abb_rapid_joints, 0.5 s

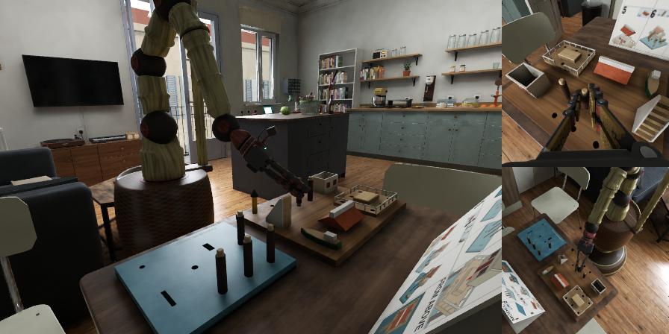R joints -17 -5 41 122 145 32 16, 525 238 819, 60 50 -62, 64 -77 0, 14. Torso joints 50. Camera 1006 -272 1062, -79 56 -25, 58 81 -3
MoveAbsJ [-16.8,-5.0,40.9,122.0,145.2,32.0,15.8], vmax, fine, tool0;
g_MoveTo 14.0;
Set_torso [50.4];

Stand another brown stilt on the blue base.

MoveAbsJ [-14.5,-9.2,29.0,127.4,131.0,24.2,31.3], vmax, fine, tool0;
g_MoveTo 9.0;
